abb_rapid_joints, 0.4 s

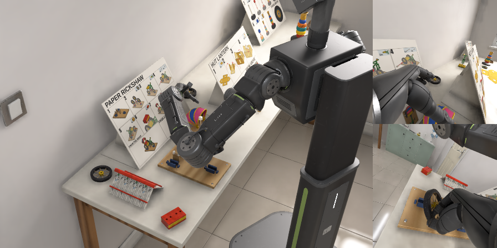R joints 42 -4 -87 93 56 -54 -3, 227 245 855, -21 10 -97, -8 99 12, 0, tips 13 30 104, 13 47 105, 6 38 52, -8 35 47, -18 35 43. L joints -6 56 -2 115 96 -43 13, 451 226 971, -3 -77 -63, -99 13 -11, 81, tips 13 10 103, 18 -89 104, 3 -90 105, -11 -90 102, -24 -88 86. Torso joints 761. Base. Camera -810 1108 1984, 66 -45 -60, -56 -83 0
T_ROB_R: MoveAbsJ [42.3,-3.7,-87.0,93.3,56.0,-53.6,-2.9], vmax, fine, tool0;
T_ROB_R: g_MoveTo 0.0;
T_ROB_R: Set_thumb [12.5,30.5,103.8];
T_ROB_R: Set_index [13.4,47.4,105.2];
T_ROB_R: Set_middle [5.7,38.0,52.5];
T_ROB_R: Set_ring [-8.2,34.9,47.3];
T_ROB_R: Set_little [-18.2,35.2,42.6];
T_ROB_L: MoveAbsJ [-6.0,56.2,-2.0,114.7,95.8,-43.1,13.4], vmax, fine, tool0;
T_ROB_L: g_MoveTo 80.6;
T_ROB_L: Set_thumb [12.6,10.3,103.3];
T_ROB_L: Set_index [17.7,-89.1,104.2];
T_ROB_L: Set_middle [3.3,-89.6,105.2];
T_ROB_L: Set_ring [-10.6,-90.1,102.1];
T_ROB_L: Set_little [-23.6,-87.9,85.7];
Set_torso [761.4];
Set_base [0.0,0.0,0.0];

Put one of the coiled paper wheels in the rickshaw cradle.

T_ROB_R: MoveAbsJ [41.3,-4.6,-86.9,94.2,54.0,-52.5,18.0], vmax, fine, tool0;
T_ROB_R: g_MoveTo 0.5;
T_ROB_R: Set_thumb [13.7,43.6,99.3];
T_ROB_R: Set_index [15.5,34.2,100.0];
T_ROB_R: Set_middle [5.7,37.9,52.3];
T_ROB_R: Set_ring [-8.2,35.1,47.2];
T_ROB_R: Set_little [-18.0,35.3,42.5];
T_ROB_L: MoveAbsJ [-5.9,56.2,-2.0,114.7,95.7,-43.1,13.3], vmax, fine, tool0;
T_ROB_L: Set_index [17.8,-89.0,104.3];
T_ROB_L: Set_middle [3.3,-89.5,105.3];
Set_base [0.1,0.3,0.0];
